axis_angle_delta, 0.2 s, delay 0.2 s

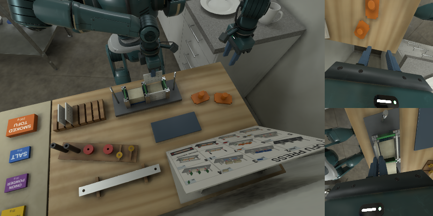R 364 34 139, 0 0 -100, 100 0 0, 4. L 410 350 181, 0 1 -100, -100 0 0, 42. Base. Camera 794 -44 669, -44 12 -89, 28 96 -1

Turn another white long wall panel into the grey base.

right position: 0.0 0.1 -3.3; gripper: 0.0
left position: 0.0 0.0 0.0
base: 0.0 0.0 0.0
